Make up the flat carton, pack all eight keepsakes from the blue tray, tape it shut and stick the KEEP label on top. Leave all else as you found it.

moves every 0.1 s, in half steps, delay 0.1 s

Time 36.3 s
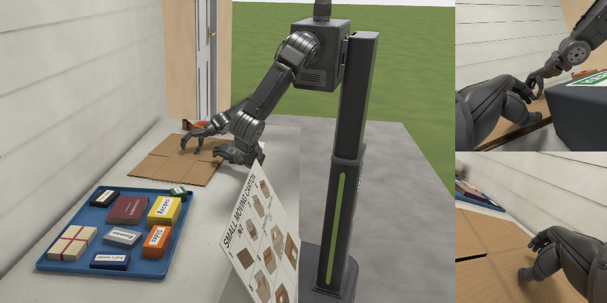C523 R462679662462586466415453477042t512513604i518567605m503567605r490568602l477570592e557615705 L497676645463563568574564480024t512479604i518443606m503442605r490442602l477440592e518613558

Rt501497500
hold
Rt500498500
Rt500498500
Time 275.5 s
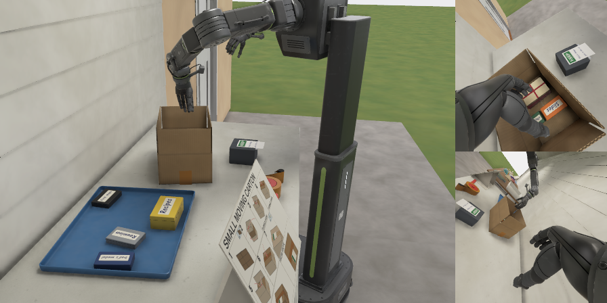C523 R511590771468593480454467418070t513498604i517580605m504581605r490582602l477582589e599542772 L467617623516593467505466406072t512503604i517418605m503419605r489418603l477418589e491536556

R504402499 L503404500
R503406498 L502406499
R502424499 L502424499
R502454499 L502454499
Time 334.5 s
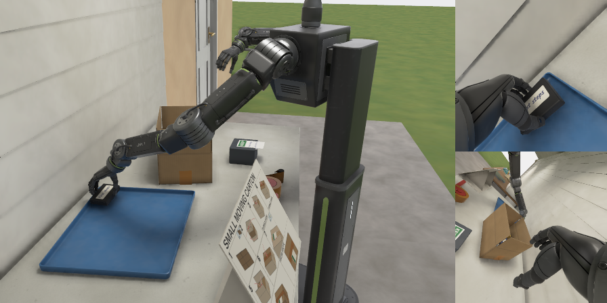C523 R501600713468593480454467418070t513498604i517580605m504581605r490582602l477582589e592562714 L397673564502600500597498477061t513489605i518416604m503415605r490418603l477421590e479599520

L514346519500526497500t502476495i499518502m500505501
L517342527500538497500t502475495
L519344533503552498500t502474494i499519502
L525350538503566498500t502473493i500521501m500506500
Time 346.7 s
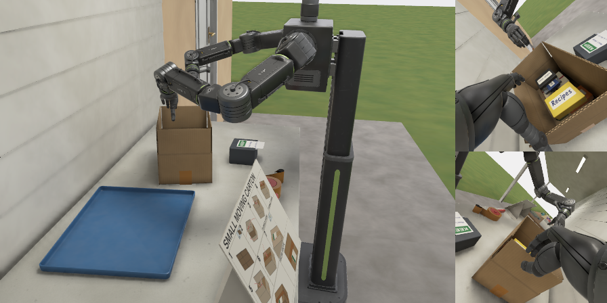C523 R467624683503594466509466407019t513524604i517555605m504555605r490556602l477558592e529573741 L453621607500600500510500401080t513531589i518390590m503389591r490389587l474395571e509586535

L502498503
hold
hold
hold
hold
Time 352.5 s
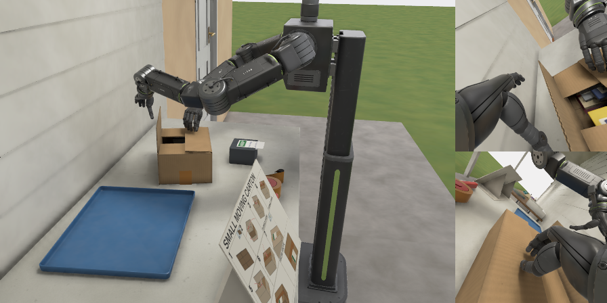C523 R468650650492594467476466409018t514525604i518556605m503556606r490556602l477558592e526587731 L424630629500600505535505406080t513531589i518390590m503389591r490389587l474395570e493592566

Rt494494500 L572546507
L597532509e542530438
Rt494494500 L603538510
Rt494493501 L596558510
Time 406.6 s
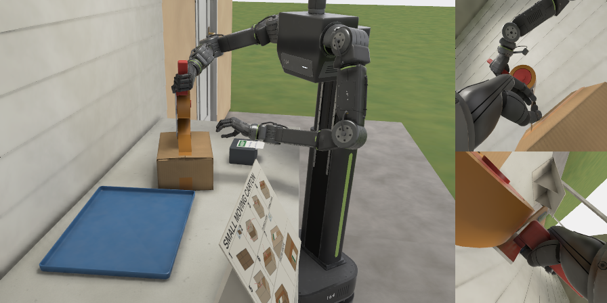C523 R452591597413515452550537421000t530550588i516527565m504525565r493522563l482525564e484575709 L497640617417553517552585490019t513477604i517445605m503445605r489444602l477442592e604621563

Rm500511482
R504498502 L504498502
R505498506i501511480l499507473 L505498506 B502502500
R507498513t498511494l500508474 L505498514 B504505499
R507498517l499507473 L506500518 B505508499
R504498495l500508474 L502500496 B499499500
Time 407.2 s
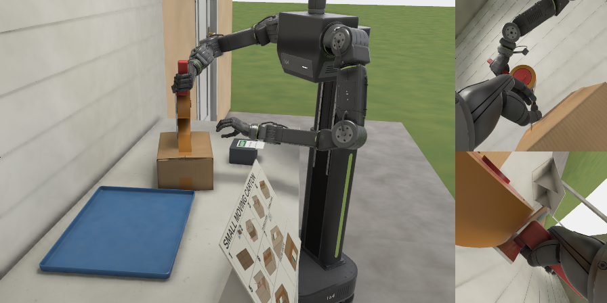C523 R451591598413515452550537421000t530550589i516527565m504525565r493522563l482525564e484575709 L497640617417553517552585490019t513477604i517445605m503445605r489444602l477442592e603621561

R503496490
hold
hold
Rt498512493
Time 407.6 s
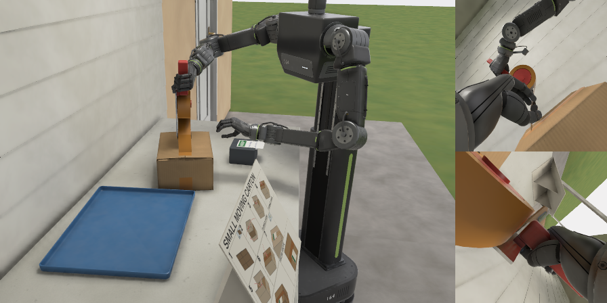C523 R452591598413515452550536421000t530549589i516527565m504525565r493522563l482525564e484575709 L497640618417553517552585490019t513477604i517445605m503445605r489444602l477442592e604621562

Rm501511482l499507473
Ri502511480l500508474
hold
hold
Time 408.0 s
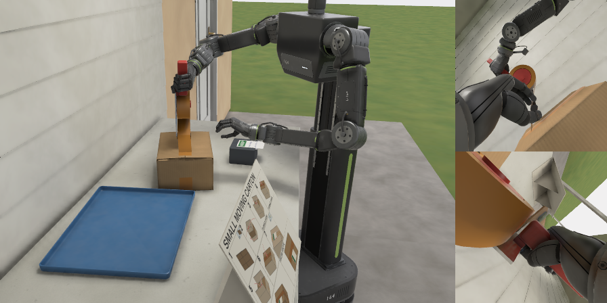C523 R451591597413515452550537421000t530549589i516527565m505525565r493522563l482525564e484575709 L497640616417553517552585490019t513477604i517445605m503445605r489444602l477442592e604621562

Rm500511482l499507473
Rl499508474
Rr498512475l499507473
Rt499512492i502511479l500508474
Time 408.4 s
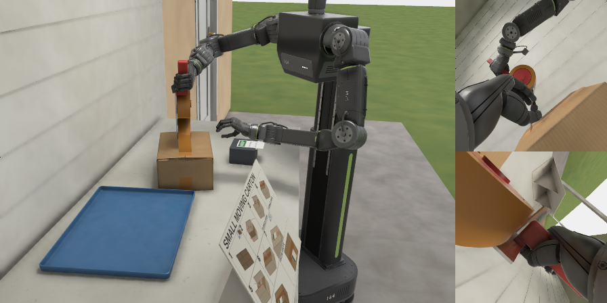C523 R451591598413515452550537421000t530549589i516527565m505525565r493522563l482525564e484575709 L497640617417553517552585490019t513477604i517445605m503445605r489444602l477442592e604621562

hold
Rr499512475
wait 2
Rm499511482
hold
R503496498 L503498498 B499498500
Ri501511479 L502498496 B498498500
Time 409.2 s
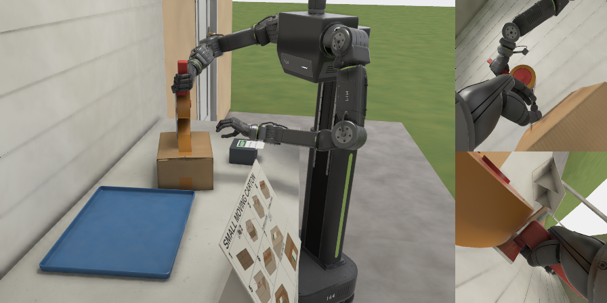C523 R451591597413515452550537421000t530550588i516527565m504525565r493522563l482525564e484575709 L497640617417553517552585490019t513477604i517445605m503445605r489444602l477442592e604621562

R503496498
Rt498511493
Rr500512475
Rm500511482
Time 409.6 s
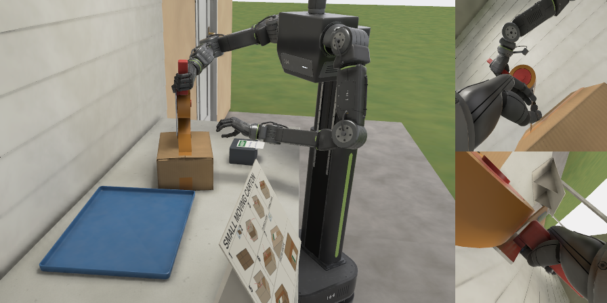C523 R452591598413515452550537421000t530550588i516527565m504525565r493522563l482525564e484575709 L497640617417553517552585490019t513477604i517445605m503445605r489444602l477442592e604621563

R503498500
R502496503t498511494
L503498500
hold
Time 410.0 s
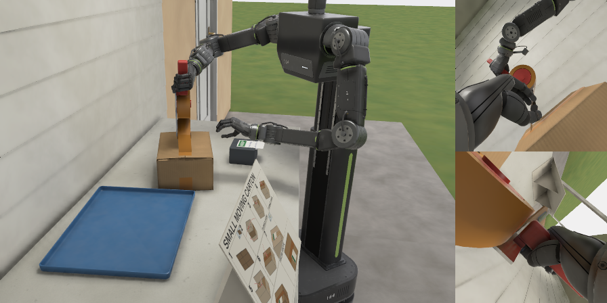C523 R451591598413515452550537421000t530550588i516527565m504525565r493522563l482525564e484575709 L497640617417553517552585490019t513477604i517445605m503445605r489444602l477442592e604621563

R502498499500500500500l499507473 L502498496
R502498499l499508474
Rr499512475
R503496500503500500500 L503498500
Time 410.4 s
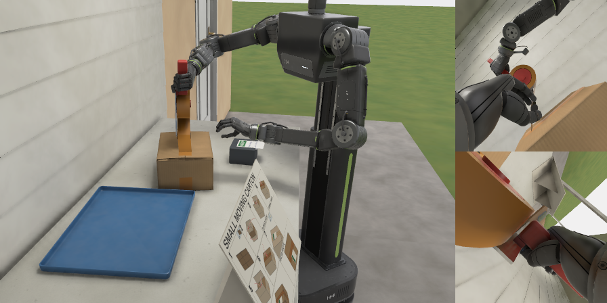C523 R451591598413515452550536421000t530550588i516527565m504525565r493522563l482525564e484575709 L497640616417553517552585490019t513477604i517445605m503445605r489444602l477442592e604621562

hold
Rm501511482l500508474
R503498500
hold
R503498498i502511479
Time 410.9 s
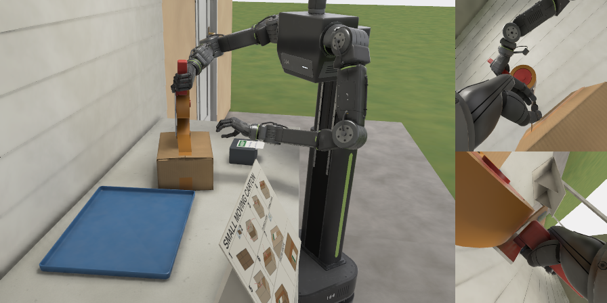C523 R451591598413515452550537421000t530550588i516527565m505525565r493522563l482525564e484575709 L497640616417553517552585490019t513477604i517445605m503445605r489444602l477442592e604621562

R504498495m500511482
R506500491504500499500
R507502485506500498500
R506504478509502499500t499511493 L500498500
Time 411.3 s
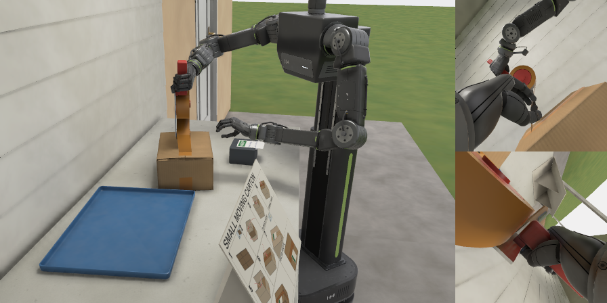C523 R451592596413515452550538422000t530550588i516527565m505525564r493522563l482525564e484575708 L497640617417553517552585490019t513477604i517445605m503445605r489444602l477442592e604621562

R506504471509502499500 L498500501
R506508464512502499500 L497500502
R507510458512500499500 L494500505
R508510450514500499500 L489502508
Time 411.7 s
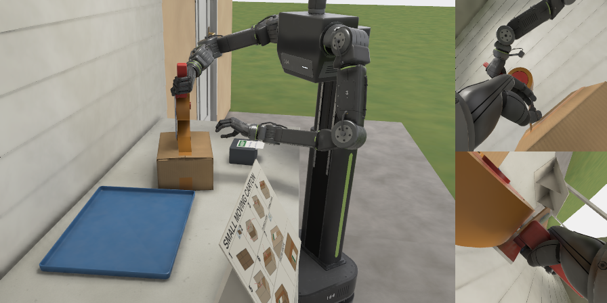C523 R451593591413518454549541423000t530550588i516527565m505525564r493522563l482525564e482575701 L496640617417553517552585490019t513477604i517445605m503445605r489444602l477442592e603621563

R512514445516500501500m499511482 L481504508
R511514440517500500500t498511494 L477506509
R511518440518500502500 L471508508
R509520441520500500500 L465510510
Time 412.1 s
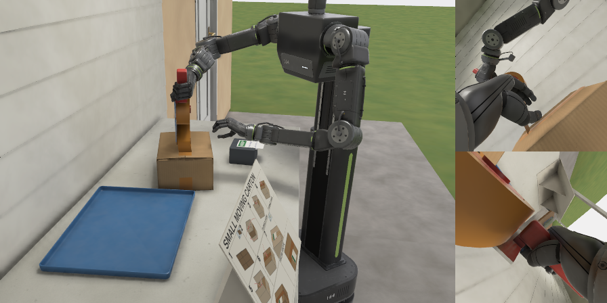C523 R452596581413521455549548427000t530550588i516527565m504525564r493522563l482525564e481574690 L492641618417553517552585490019t513477604i517445605m503445605r489444602l477442592e599622565

R508512457 L474506509
hold
R505500494m500511482
R504496502
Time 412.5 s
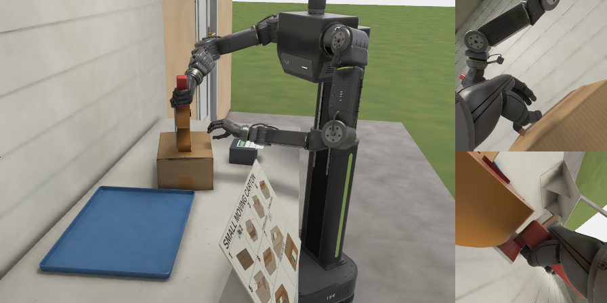C523 R453598576413523457548552430000t530550589i516527565m504525564r493522563l482525564e481574683 L488643619417553517552585490019t513477604i517445605m503445605r489444602l477442592e596622566

R502492503
hold
hold
hold
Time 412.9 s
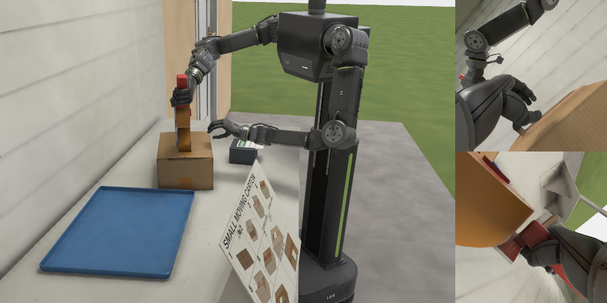C523 R453598576413523457549552429000t530550589i516527565m504525564r493522563l482525564e481573684 L488642619417553517552585490019t513477604i517445605m503445605r489444602l477442592e596622566

hold
R504498502500500500500
hold
hold
R503498500
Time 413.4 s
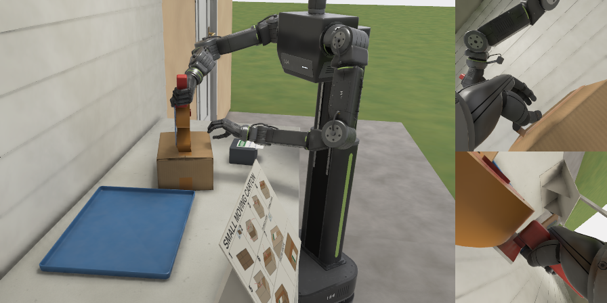C523 R453598576413522456548551429000t530550589i516527565m504525564r493522563l482525564e481574684 L488642619417553517552585490019t513477604i517445605m503445605r489444602l477442592e596622566

hold
Rm500511482
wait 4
R503498500500500500500
hold
hold
hold
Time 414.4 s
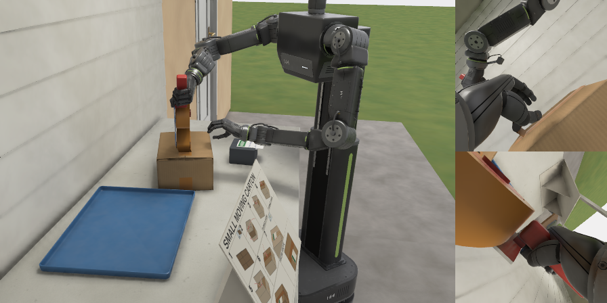C523 R453598576413522456548551429000t530550589i516527565m505525564r493522563l482525564e481574684 L488642619417553517552585490019t513477604i517445605m503445605r489444602l477442592e596622566

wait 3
Ri501512479
Rt499512493
R504498502
hold
R504500502
R506500501
Rm501511483
hold
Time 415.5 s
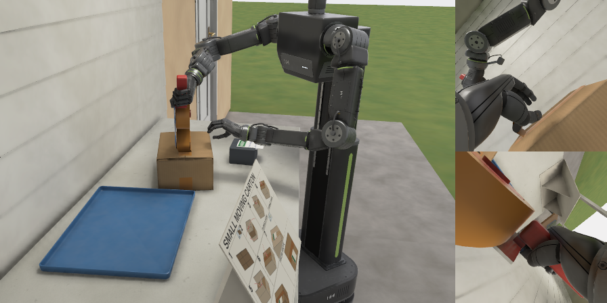C523 R453599576413521456548551428000t530549589i516527565m505525564r493522563l482525564e482575684 L488642619417553517552585490019t513477604i517445605m503445605r489444602l477442592e596622566

hold
R502496503
R499496506t498512492 L504498499
R500496510500500500500i502511479m500511482 L507498500
L507498500
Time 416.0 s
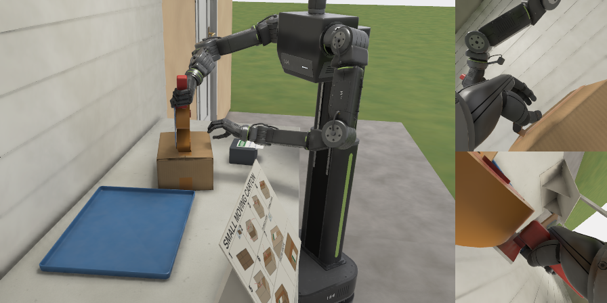C523 R453598576413521456548551428000t530550588i516527565m505525565r493522563l482525564e481575685 L489642619417553517552585490019t513477604i517445605m503445605r489444602l477442592e596622566

hold
R504496502
Rl499507474
Rm499511482
Rt498511494
R504494502l500508474
R504492502
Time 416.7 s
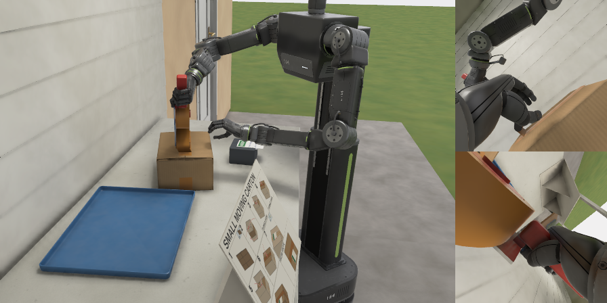C523 R453598577413521456548550428000t530550588i516527565m504525564r493522563l482525564e482575685 L489642619417553517552585490019t513477604i517445605m503445605r489444602l477442592e597622566

R503492500
R503494500
hold
hold
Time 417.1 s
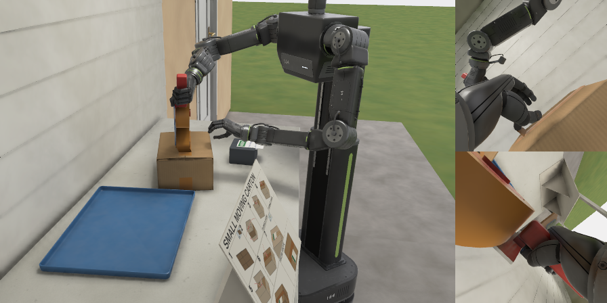C523 R453598577413521456548550428000t530550589i516527565m504525564r493522563l482525564e481574685 L489642619417553517552585490019t513477604i517445605m503445605r489444602l477442592e597622566

R505496504 L502498503 B500501500
R506496508 L503498508 B502503500
R506498515m500511483 L505498514 B504505499
R504498519 L504498519 B506508499
R505500524 L506500525 B507510499
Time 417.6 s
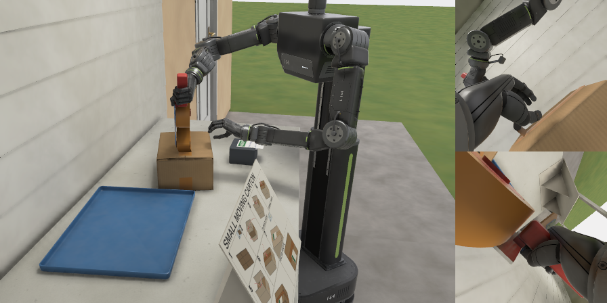C523 R453598577412521456548550428000t530550589i516527565m504525565r493522563l482525564e481574685 L489642619417553517552585490019t513477604i517445605m503445605r489444602l477442592e596623565

R507498527 L507498530 B507511499
R509498530 L508498531 B507511499
R511496532 L509498533 B507511499
R508496529 L507498530 B506509499
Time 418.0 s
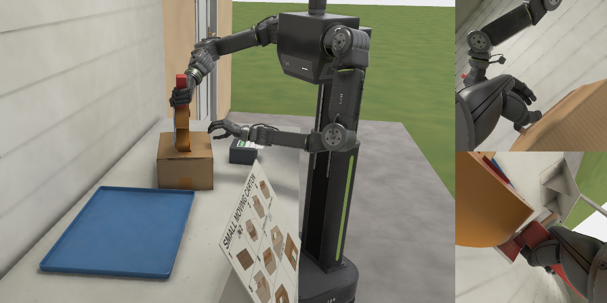C523 R453598576412521456548550428000t530550589i516527565m504525565r493522563l482525564e481575685 L489642618417553517552585490019t513477604i517445605m503445605r489444602l477442592e595624563

R506498523 L505498524 B505507500
R504498516 L504498516 B503505500
hold
Rm501511482
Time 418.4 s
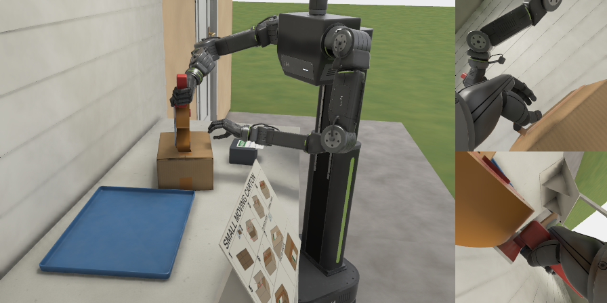C523 R453598576412521457548550428000t530550589i516527565m504525565r493522563l482525564e481575685 L489642618417553517552585490019t513477604i517445605m503445605r489444602l477442592e595625562

R505496504
hold
hold
hold
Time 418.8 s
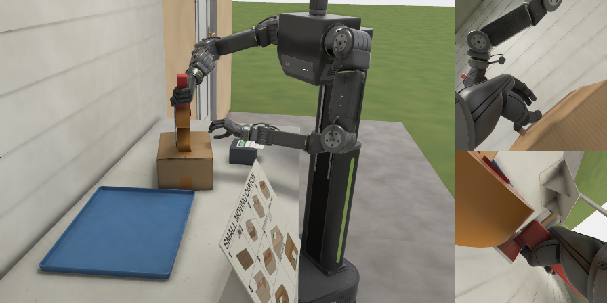C523 R453598577412521457548550428000t530550589i516527565m505525564r493522563l482525564e481575685 L489642619417553517552585490019t513477604i517445605m503445605r489444602l477442592e595625562

hold
Rm500511483
hold
hold
R505506489508500501500 L490498483
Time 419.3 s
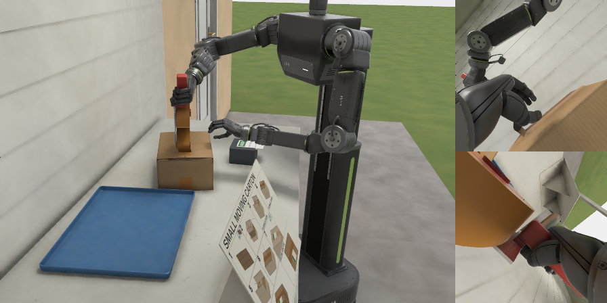C523 R453598577412521457548550428000t530550589i516527565m505525565r493522563l482525564e481575685 L489642619417553517552585490019t513477604i517445605m503445605r489444602l477442592e595625562

R507514475518500504500m499511482 L475498466
R509520464525500504500 L459498446
R509522461531500505500 L453500438500498500500
R509520461532502504500t499511493 L459508443
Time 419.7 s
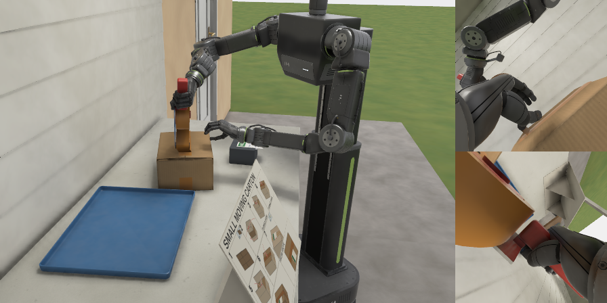C523 R453601572412523459546559434000t530550589i516527565m504525564r493522563l482525564e480573678 L483642612417553517552585490019t513477604i517445605m503445605r489444602l477442592e591623559

R510520463534502503500 L472516458
R510520463532502504500i502512480 L486526478
R511520465530502503500 L496532491
R509520471524500502500 L500534497
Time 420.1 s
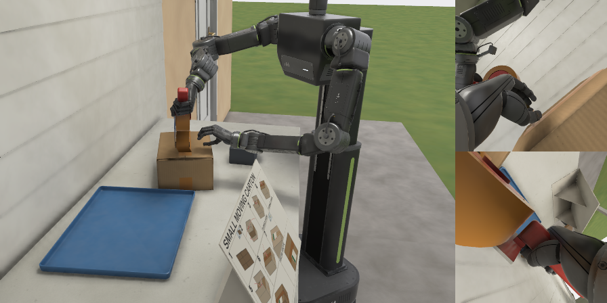C523 R454605566411527464544570444000t530550588i516527565m504525564r493522563l482525564e480571666 L480646607417553517552585490019t513477604i517445605m503445605r489444602l477442592e587621557

R508518477518500502500 L502530499
R506518481514500499500 L501522502
R504518485513500501500m500511483
R503518488512500499500 Lt500505501
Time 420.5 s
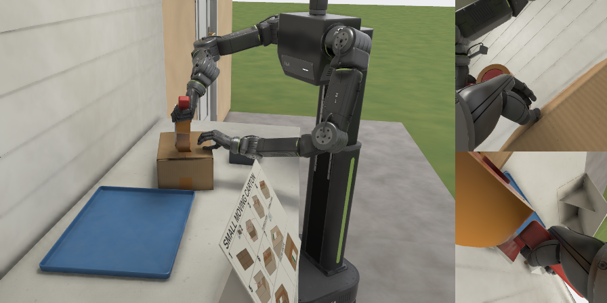C523 R455609562410529466543575450000t530550588i516527565m504525564r493522563l482525564e482570660 L480650606416552516552585490013t513471603i517445605m503445605r489444602l477442592e586621557

R503520488510500500500 Lt500508502
R503520488510500500500 Lt500510502
R503518488510500500500 Lt500511502
Rt498511494 Lt499512502
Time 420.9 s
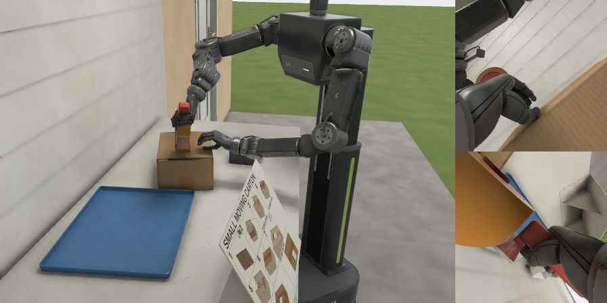C523 R455612560410530467543578454000t530550588i516527565m504525565r493522563l482525564e483571656 L480650606417553516552585490013t513471603i517445605m503445605r489444602l477442592e586621557

Lt499513503
Lt499515503
R501498502503500498500 Lt499516503
Ri501512480 Lt499517502
